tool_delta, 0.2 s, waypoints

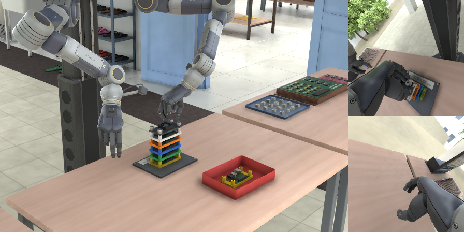R -175 718 1522, 0 100 0, 6 0 -100, 57, tips 15 11 124, 24 83 125, 7 83 125, -10 40 66, -22 39 59. L 0 724 1806, 0 100 0, 98 0 20, 22, tips 15 -29 124, 24 -65 125, 6 -65 126, -10 -41 65, -21 -40 58. Base. Camera 1686, 0 37 93, 100 -1 0

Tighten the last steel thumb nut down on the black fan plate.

R500500500500500500501t499500500i500500500m500500500r500500500l500500500 L501500500500499448499t500500500i500500500m500501500r500500500l500501501 B500500500
